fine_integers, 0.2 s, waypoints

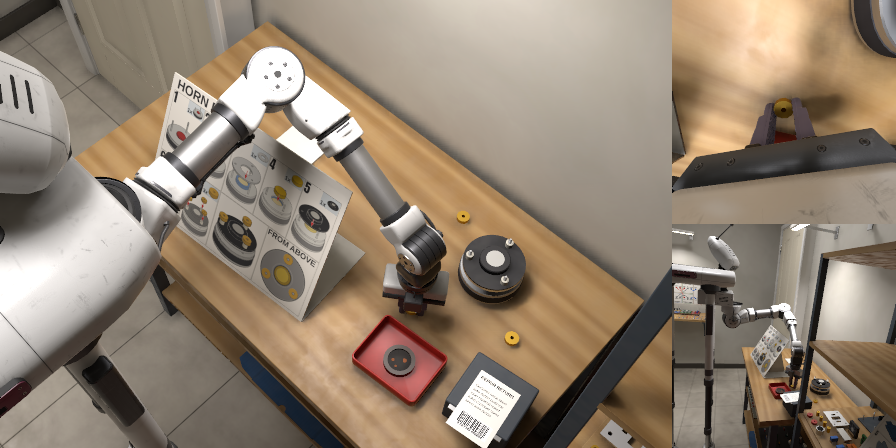R 619 -282 815, 1 1 -100, 57 -82 0, 24. Base. Camera 62 -655 2195, 36 37 -85, 70 -72 -1
61893,-28163,81460,-29922,-9349,-207,2355,0,0,0

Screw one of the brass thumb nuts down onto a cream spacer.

63323,-28175,84468,-29458,-10848,-128,2003,-67,-30,-2
